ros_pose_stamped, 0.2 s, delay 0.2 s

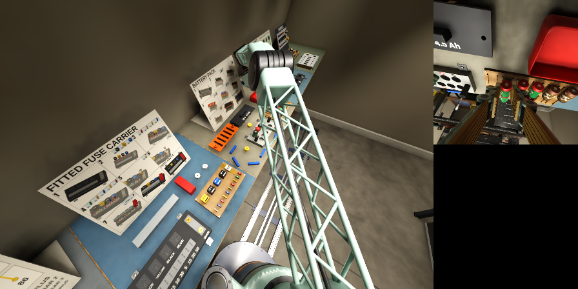R 888 421 905, -3 -70 -72, 100 0 -4, 25. Base. Camera 42 252 1513, 50 34 -80, 57 -82 0
pose: {position: {x: 0.8880, y: 0.4214, z: 0.9048}, orientation: {x: 0.649, y: 0.661, z: -0.278, w: 0.252}}
gripper: {position: 0.0247}
base: {forward: 0.0000, left: 0.0000, turn_left: 0.000}

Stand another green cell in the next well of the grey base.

pose: {position: {x: 0.8636, y: 0.4123, z: 0.9791}, orientation: {x: 0.560, y: 0.769, z: -0.302, w: 0.063}}
gripper: {position: 0.0168}
base: {forward: -0.0002, left: 0.0000, turn_left: 0.000}
